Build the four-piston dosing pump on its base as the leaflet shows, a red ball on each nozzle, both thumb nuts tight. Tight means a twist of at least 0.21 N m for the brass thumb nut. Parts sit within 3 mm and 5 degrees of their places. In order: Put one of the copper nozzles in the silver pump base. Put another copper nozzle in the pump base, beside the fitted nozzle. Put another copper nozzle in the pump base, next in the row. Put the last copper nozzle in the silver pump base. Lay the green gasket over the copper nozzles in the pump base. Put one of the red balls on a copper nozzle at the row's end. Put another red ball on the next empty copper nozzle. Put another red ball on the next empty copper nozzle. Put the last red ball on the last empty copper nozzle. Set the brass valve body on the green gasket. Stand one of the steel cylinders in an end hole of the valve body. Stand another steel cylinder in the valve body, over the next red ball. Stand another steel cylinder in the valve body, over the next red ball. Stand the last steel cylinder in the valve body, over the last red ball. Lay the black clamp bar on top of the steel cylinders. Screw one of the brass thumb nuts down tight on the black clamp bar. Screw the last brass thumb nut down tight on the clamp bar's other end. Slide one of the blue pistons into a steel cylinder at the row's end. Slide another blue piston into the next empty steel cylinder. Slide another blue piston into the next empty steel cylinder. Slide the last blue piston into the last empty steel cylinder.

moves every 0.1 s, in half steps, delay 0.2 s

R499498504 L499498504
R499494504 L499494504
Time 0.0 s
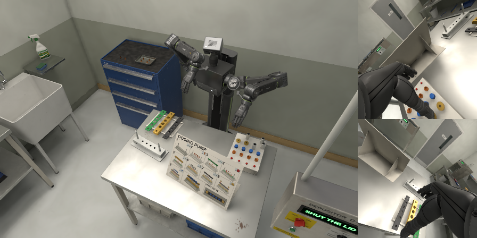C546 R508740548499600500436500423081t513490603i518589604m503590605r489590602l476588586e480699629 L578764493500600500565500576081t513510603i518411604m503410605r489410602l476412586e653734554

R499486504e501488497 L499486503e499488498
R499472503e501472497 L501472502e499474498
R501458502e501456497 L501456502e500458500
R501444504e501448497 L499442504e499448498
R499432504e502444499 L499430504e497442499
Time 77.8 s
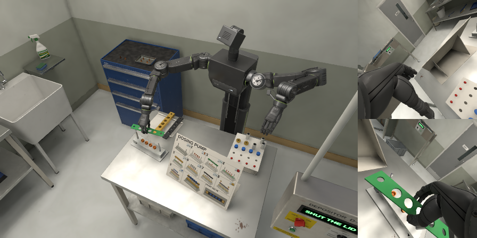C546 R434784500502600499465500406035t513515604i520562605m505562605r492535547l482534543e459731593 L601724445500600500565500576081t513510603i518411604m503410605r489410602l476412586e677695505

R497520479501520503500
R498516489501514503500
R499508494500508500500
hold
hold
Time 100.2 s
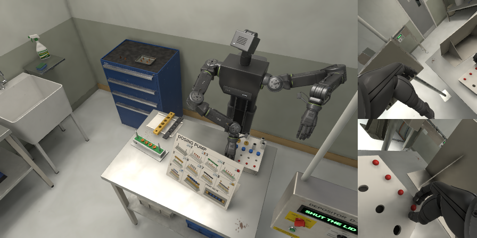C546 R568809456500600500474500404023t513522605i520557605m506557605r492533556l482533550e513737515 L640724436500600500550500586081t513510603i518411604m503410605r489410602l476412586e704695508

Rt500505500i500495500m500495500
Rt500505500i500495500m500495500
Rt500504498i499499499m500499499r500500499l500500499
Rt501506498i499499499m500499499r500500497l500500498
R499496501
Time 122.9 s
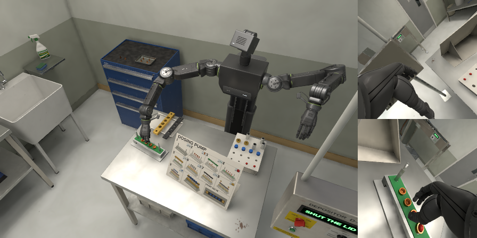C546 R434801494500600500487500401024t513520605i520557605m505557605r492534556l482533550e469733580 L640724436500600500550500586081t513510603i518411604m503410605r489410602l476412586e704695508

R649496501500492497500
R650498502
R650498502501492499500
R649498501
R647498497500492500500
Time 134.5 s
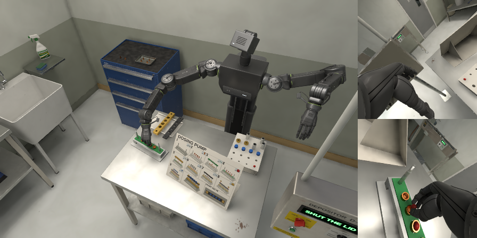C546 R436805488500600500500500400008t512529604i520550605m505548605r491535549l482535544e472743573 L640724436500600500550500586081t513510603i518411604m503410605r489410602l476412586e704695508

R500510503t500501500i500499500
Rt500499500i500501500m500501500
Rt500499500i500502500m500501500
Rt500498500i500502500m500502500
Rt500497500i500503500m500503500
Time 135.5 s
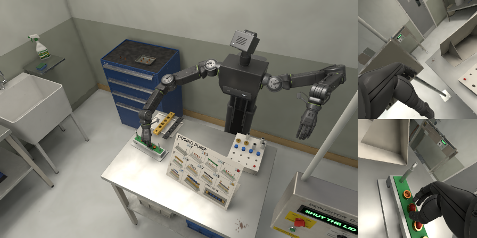C546 R436807489500600500500500400022t512522604i520557605m505556605r491534551l482535546e472744573 L640724436500600500550500586081t513510603i518411604m503410605r489410602l476412586e704695508

Rr500500502l501500501
Rr500500502l501500501
Rl501500501
Rl500500501
Rr500500501l500500501
hold
R501494501
R501488501
R501472501
R500452503e493472507
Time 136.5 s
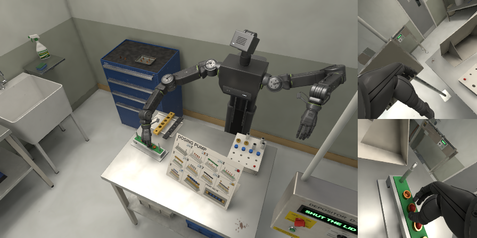C546 R436806489500600500500500400024t513521604i520557605m505557605r492533555l482533550e472744573 L640724436500600500550500586081t513510603i518411604m503410605r489410602l476412586e704695508

R506430503
R516412504
R540414502500498497500
R569430503500494497500
R600456502500492497500
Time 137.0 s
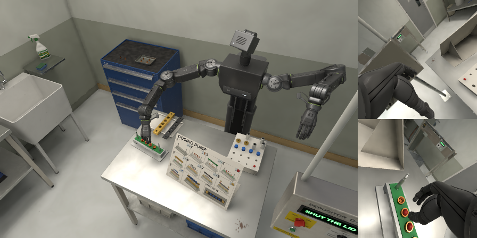C546 R437794489499600500500500400024t513521604i520557605m505557605r492533555l482533550e471739575 L640724436500600500550500586081t513510603i518411604m503410605r489410602l476412586e704695508

R626480501500490500500
R640498501500488500500
R646506501500488500500
R644508502500488497500e499494510
R643510501500488497500
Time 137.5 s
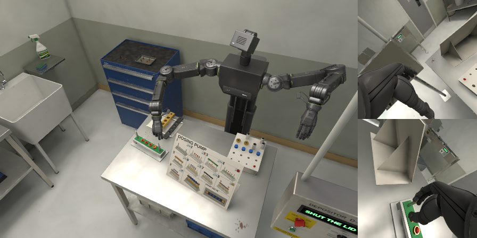C546 R459788489499600500506500400024t513521604i520557605m505557605r492533555l482533550e469735584 L640724436500600500550500586081t513510603i518411604m503410605r489410602l476412586e704695508

R643510501500488497500
R641510500500488497500
R641510497500488497500
R640510493501486499500
R638510488500486500500
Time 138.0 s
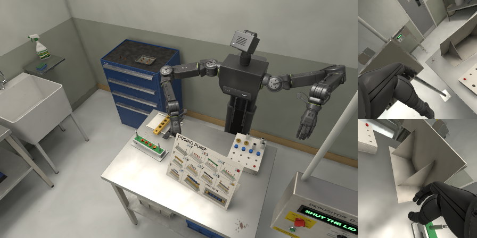C546 R488790488500600500514500401024t513521604i520557605m505557605r492533555l482533550e469735584 L640724436500600500550500586081t513510603i518411604m503410605r489410602l476412586e704695508

R638508483500488500500
R637508476499488499500
R634508470499488499500e523522406
R632510463499488499500
R631508459500488500500
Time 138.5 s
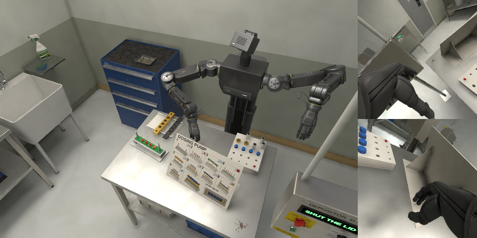C546 R514792485500600500522500402024t513521604i520557605m505557605r492533555l482533550e471739572 L640724436500600500550500586081t513510603i518411604m503410605r489410602l476412586e704695508

R629510452500488500500
R626508446499488499500
R623508441499488499500
R620508435499488499500e577520394
R620508432499488499500e585514396
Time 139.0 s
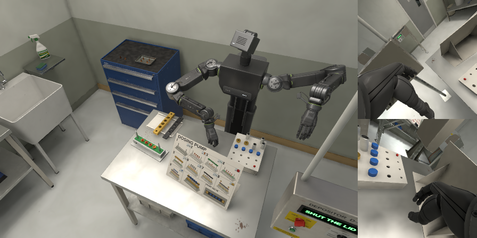C546 R543794474500600500531500405024t513521604i520557605m505557605r492533555l482533550e479745550 L640724436500600500550500586081t513510603i518411604m503410605r489410602l476412586e704695508

R617508429499488499500e591508402
R616508428497490500500
R613508428497490500500
R613506428497488500500
R616506428499488499500
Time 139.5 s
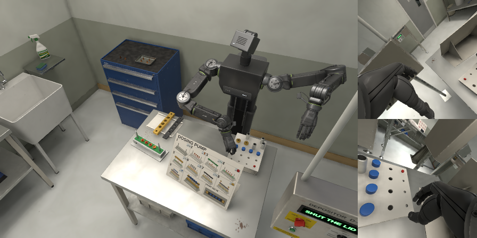C546 R565796461500600501538501408024t513521604i520557605m505557605r492533555l482533550e497748529 L640724436500600500550500586081t513510603i518411604m503410605r489410602l476412586e704695508

R612508430499488499500
R607510434497490500500e622498451
R592514444497492500500e610496464
R573522459496492499500
R549526472
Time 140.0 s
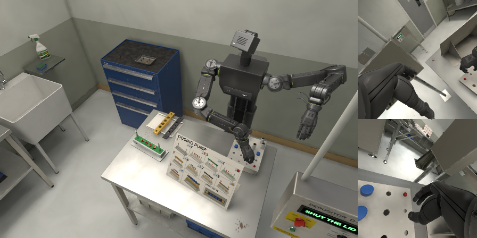C546 R591798445500600501546501411024t513521604i520557605m505557605r492533555l482533550e521749515 L640724436500600500550500586081t513510603i518411604m503410605r489410602l476412586e704695508

R529526484497496500500
R515518493
hold
hold
R499500501499500499500
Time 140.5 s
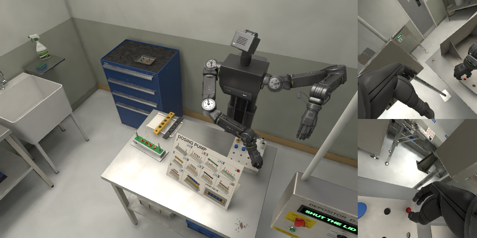C546 R600803439500600501549500413024t513521604i520557605m505557605r492533555l482533550e535750512 L640724436500600500550500586081t513510603i518411604m503410605r489410602l476412586e704695508

hold
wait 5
R499498504
R497498506
hold
hold
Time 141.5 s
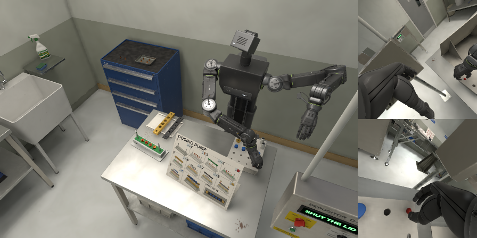C546 R600804439501600500549500413024t513521604i520557605m505557605r492533555l482533550e535750512 L640724436500600500550500586081t513510603i518411604m503410605r489410602l476412586e704695508

hold
R497510506
R496520507501498501500
R496526507
R499522504
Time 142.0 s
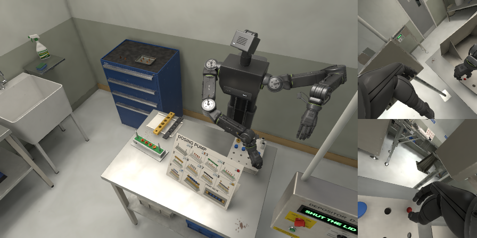C546 R600804439501600500549500413024t513521604i520557605m505557605r492533555l482533550e535751512 L640724436500600500550500586081t513510603i518411604m503410605r489410602l476412586e704695508

R499516504
R500510503
hold
hold
hold
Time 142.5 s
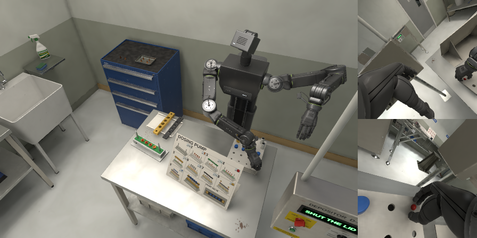C546 R600809440500600501550501413024t513521604i520557605m505557605r492533555l482533550e536753513 L640724436500600500550500586081t513510603i518411604m503410605r489410602l476412586e704695508

Rt500505500i500496500m500496500
hold
Rt500505500i500496500m500495500
Rt500505500i500495500m500495500
Rm500495500
Rt500505500i500495500m500496500
Rt500502499i500499499m500499499
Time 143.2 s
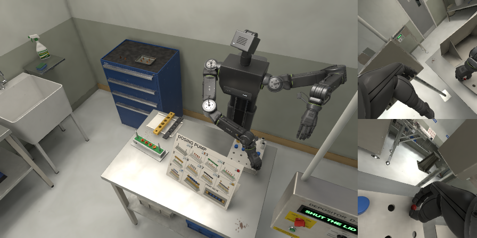C546 R600809440500600501550501413014t513526605i520553605m505552605r492533555l482533550e536753513 L640724436500600500550500586081t513510603i518411604m503410605r489410602l476412586e704695508

Rt500507498i499498499m500498499r500501498l500500498
R499496501r500500497l501500498
R499488504i500497499m500497499
R494474506r500500498l501500498
R486462512r500500498l500500498
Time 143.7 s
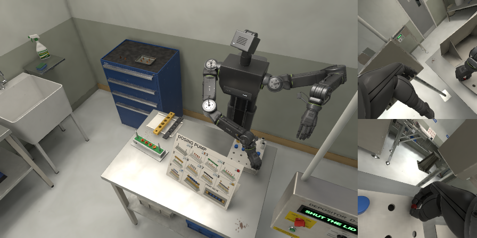C546 R600809440500600501550501413008t513529604i519550605m505549605r492534554l482533549e536753513 L640724436500600500550500586081t513510603i518411604m503410605r489410602l476412586e704695508

R467460523500502500500r500500498
R440466542500504500500r500500498l500500498e420486515
R414472556500506500500e393488528
R395476569500508500500e379490542
R386478576500508500500e377492554
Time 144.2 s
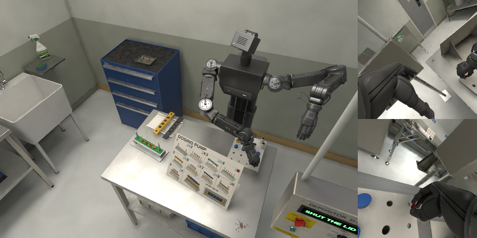C546 R595802443500600500549500413008t513529604i520550605m506549605r492534551l482533546e528751513 L640724436500600500550500586081t513510603i518411604m503410605r489410602l476412586e704695508

R383478579500508500500t501506498r500501499l500501499
R383478579503508500500
R382478578503508500500
R382478578503508500500
R380478576503508500500e404476591
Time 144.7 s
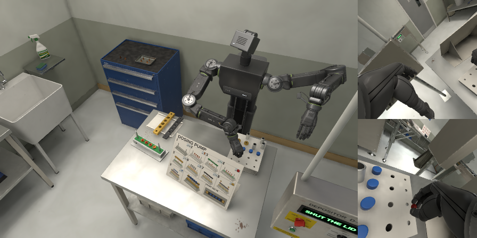C546 R573798457500600499544499410007t513529604i520550605m506549605r492534550l482534545e503749525 L640724436500600500550500586081t513510603i518411604m503410605r489410602l476412586e704695508

R380478573503508500500e412472595
R377478568503508500500e419466599
R374478562503508500500
R371478557501508501500
R368478551501508501500
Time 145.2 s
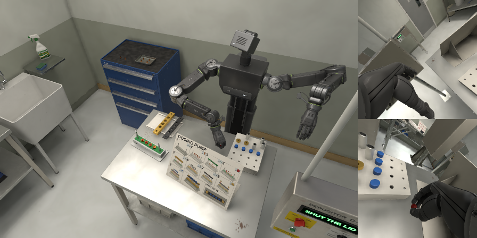C546 R548793471500600500539499408007t513529604i520550605m506549605r492534549l482534544e483745544 L640724436500600500550500586081t513510603i518411604m503410605r489410602l476412586e704695508

R368478545500508500500
R366476538500508500500
R365478531500508500500
R363478524500508500500
R362478517500508500500e489474558
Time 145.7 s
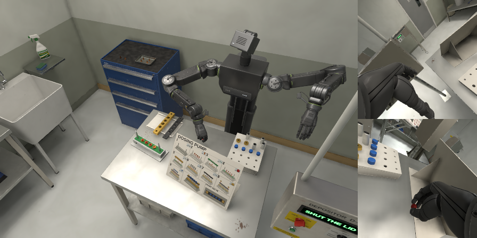C546 R524789481500600500534500406007t513529604i520550605m506549605r492534549l482534544e472739566 L640724436500600500550500586081t513510603i518411604m503410605r489410602l476412586e704695508

R362476512500508500500e491474550
R363476505500508500500
R363478502500508500500
R361478500500508500500
R363476499499508501500
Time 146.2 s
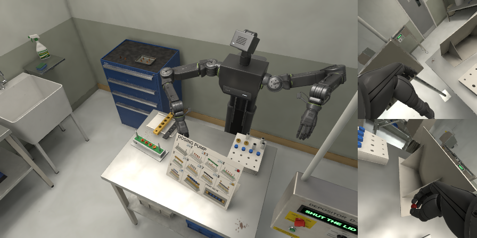C546 R493785484500600500528500404007t513529604i520550605m506549605r492534549l482534544e469734578 L640724436500600500550500586081t513510603i518411604m503410605r489410602l476412586e704695508

R360476499499508501500
R358480498500508503500
R358484498500510503500
R371504499500510503500
R395534500499510501500e506510459
